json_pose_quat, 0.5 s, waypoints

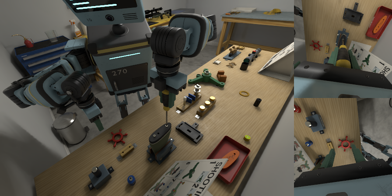R 457 -189 182, 0 0 -100, -90 -43 0, 52. L 543 97 294, 0 -1 -100, 88 48 0, 29. Base. Camera 874 -32 619, -75 13 -65, 25 96 -9
{"right": {"position": [0.457, -0.189, 0.182], "rotation": [0.002, 0.846, -0.533, -0.001], "gripper": 0.052}, "left": {"position": [0.543, 0.097, 0.294], "rotation": [0.002, 0.510, 0.860, -0.004], "gripper": 0.029}, "base": [0.000, 0.000, 0.000]}

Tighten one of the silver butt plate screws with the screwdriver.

{"right": {"position": [0.458, -0.189, 0.182]}, "left": {"position": [0.544, 0.097, 0.290], "rotation": [0.003, 0.898, 0.441, -0.005], "gripper": 0.000}}
